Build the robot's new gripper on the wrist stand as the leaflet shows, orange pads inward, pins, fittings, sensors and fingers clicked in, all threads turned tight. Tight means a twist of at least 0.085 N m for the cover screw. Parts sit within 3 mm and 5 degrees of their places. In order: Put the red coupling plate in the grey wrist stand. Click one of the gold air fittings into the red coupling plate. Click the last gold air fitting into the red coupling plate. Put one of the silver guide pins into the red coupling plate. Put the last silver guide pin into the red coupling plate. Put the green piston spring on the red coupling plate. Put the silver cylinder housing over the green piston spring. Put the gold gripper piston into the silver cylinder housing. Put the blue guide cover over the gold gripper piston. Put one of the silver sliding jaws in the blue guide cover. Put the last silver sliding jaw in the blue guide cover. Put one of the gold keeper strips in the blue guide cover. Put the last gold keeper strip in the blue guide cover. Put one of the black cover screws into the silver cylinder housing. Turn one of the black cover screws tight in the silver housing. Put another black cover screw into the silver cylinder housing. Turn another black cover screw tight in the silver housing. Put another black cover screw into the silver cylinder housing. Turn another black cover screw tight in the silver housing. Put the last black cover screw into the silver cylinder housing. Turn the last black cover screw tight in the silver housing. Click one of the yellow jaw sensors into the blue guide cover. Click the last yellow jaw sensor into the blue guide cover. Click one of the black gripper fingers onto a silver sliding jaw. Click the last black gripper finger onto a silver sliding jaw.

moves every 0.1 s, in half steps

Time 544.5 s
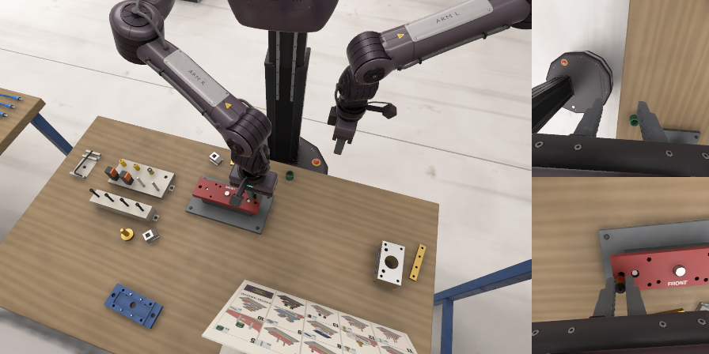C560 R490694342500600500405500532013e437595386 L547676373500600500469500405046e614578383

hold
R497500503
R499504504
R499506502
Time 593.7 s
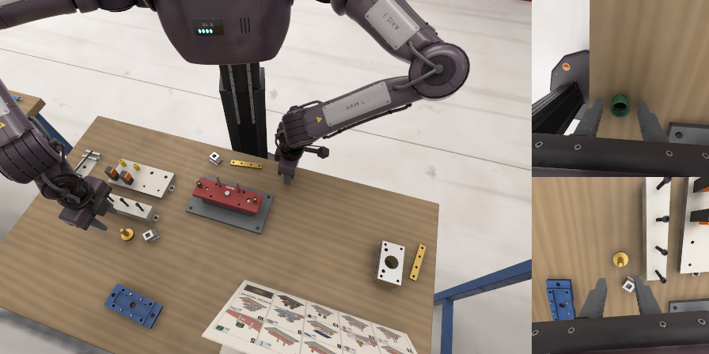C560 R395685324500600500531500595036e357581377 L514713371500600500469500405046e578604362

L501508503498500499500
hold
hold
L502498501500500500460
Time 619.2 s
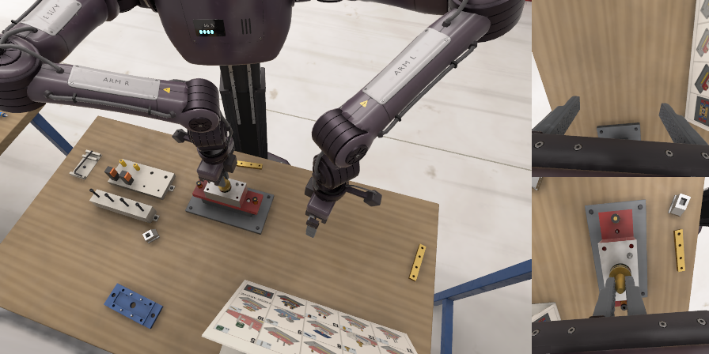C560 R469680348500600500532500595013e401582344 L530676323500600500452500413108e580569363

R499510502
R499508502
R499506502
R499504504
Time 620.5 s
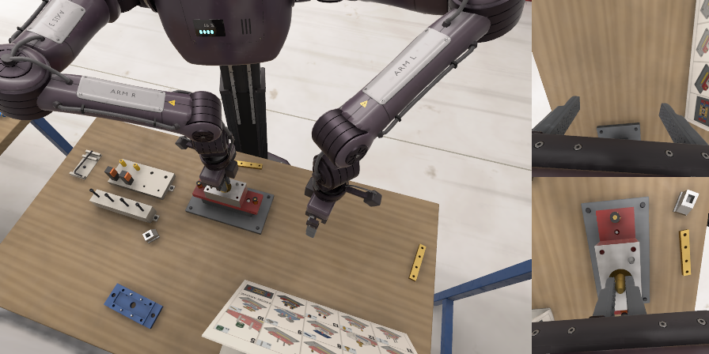C560 R469686348500600500532500595013e402586344 L529676322500600500452500413108e580569363

hold
R499502502500500500513
hold
hold
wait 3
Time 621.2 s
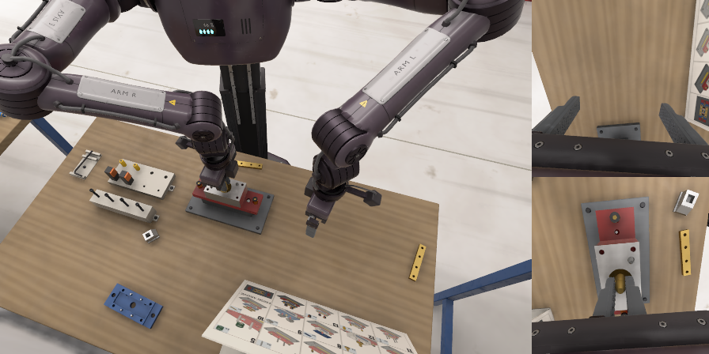C560 R469686348500600500532500595013e402586344 L529676323500600500452500413108e580569363

hold
hold
hold
hold
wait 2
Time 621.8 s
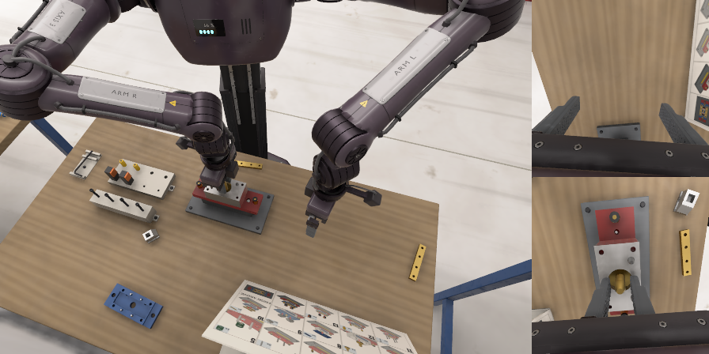C560 R469686348500600500532500595026e402586344 L529676323500600500452500413108e580569363

R497478503
R497460501
R490462492e488470504
R479474481500500500515
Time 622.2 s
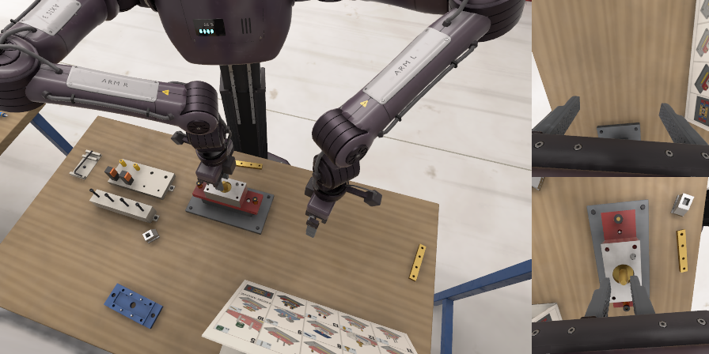C560 R467679347500600500532500595026e401582345 L530676323500600500452500413108e580569363

R462486459
R445496438500502500531
R435504425500504500500
R429510423500504500526
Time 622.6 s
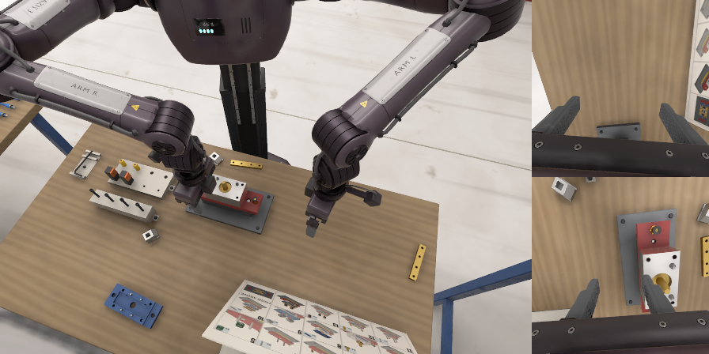C560 R455679332500600500534500594064e391579348 L529676322500600500452500413108e580569363

R429512423
R431514424498504499511e476500512
R433518424e489500506
R434520422500504500500
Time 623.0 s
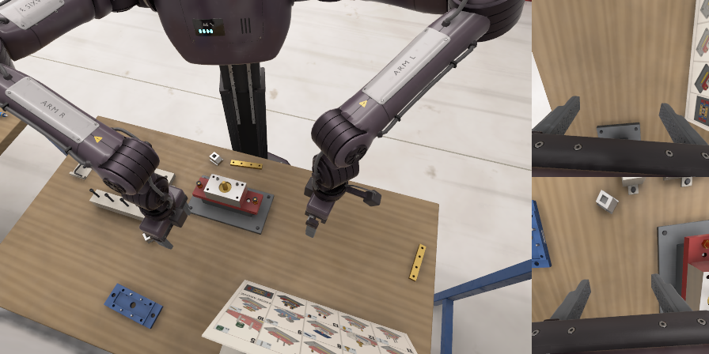C560 R440683314500600500536500593082e385579351 L529676323500600500452500413108e580569363

R436522423
R435524425499502502500
R435526425497504501500
R434530427
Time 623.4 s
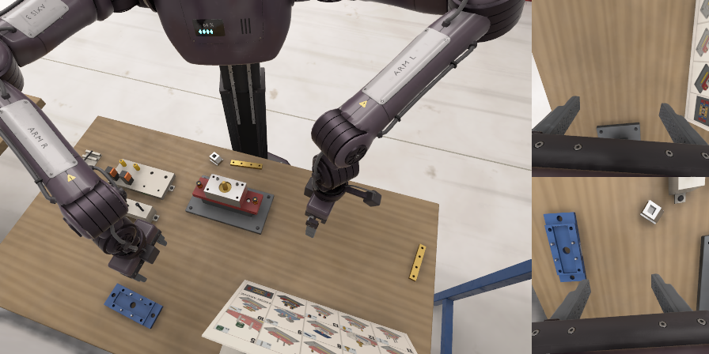C560 R426689297500600500538500592082e386583350 L529676322500600500452500413108e580569363

R436534428498502499500
R439538431500504500500
R444544435
R452550442497502501500
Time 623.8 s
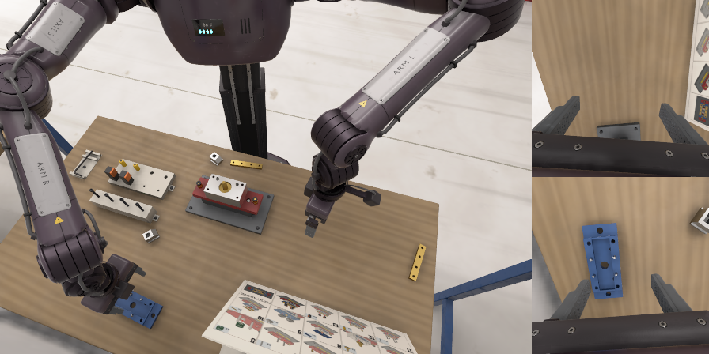C560 R414698282500600501540499592082e396591346 L529676323500600500452500413108e580569363

R468546462
R485538483
R494522498
hold
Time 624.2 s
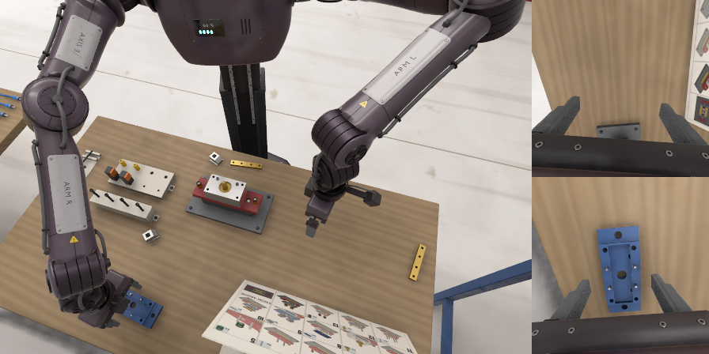C560 R409706276500600500540500592082e406601345 L529676323500600500452500413108e580569364

hold
R500498506
hold
hold
R502508507
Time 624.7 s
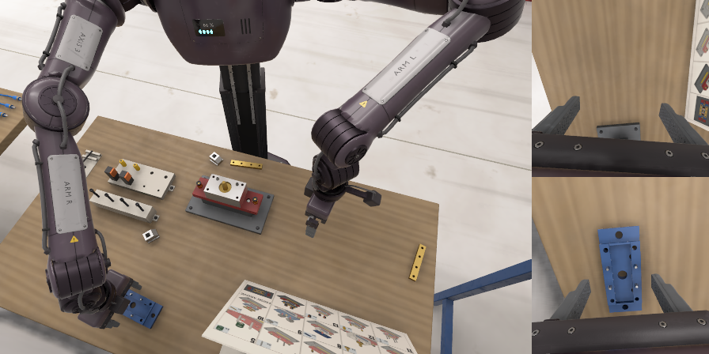C560 R409707276500600500540500592082e406602345 L529676322500600500452500413108e580569363

R503520508
R503528508
R500530506
R499526508
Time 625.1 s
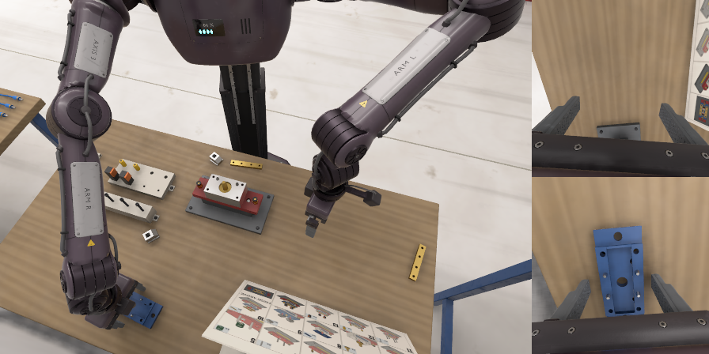C560 R409713276500600500540500592082e413608346 L529676323500600500452500413108e580569363

R502516507
R502506507
hold
hold
R498496510500500500460
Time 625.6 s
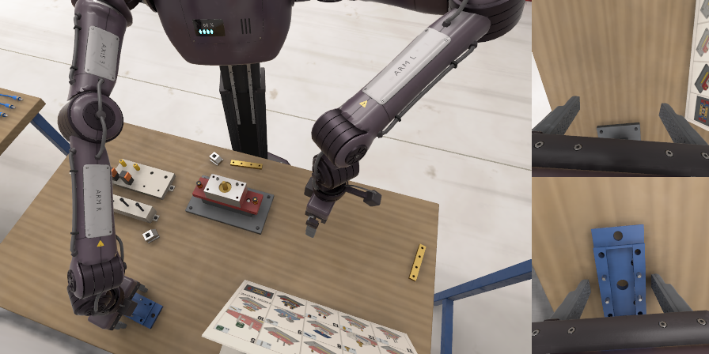C560 R410715276500600500540500592082e416612347 L529676323500600500452500413108e580569363

R499496508500502500460
R499496508500502500460
hold
R501496509498500499460
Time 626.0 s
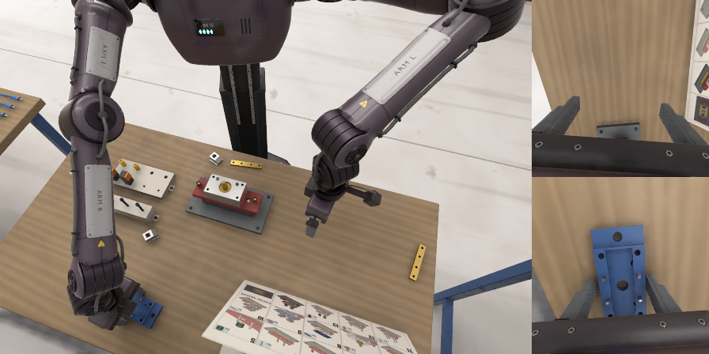C560 R409716276500600500541500591060e416612347 L529676322500600500452500413108e580569363

R499496508498500499460
R499496508500500500490
R499496508500500500490
R500496506500500500490
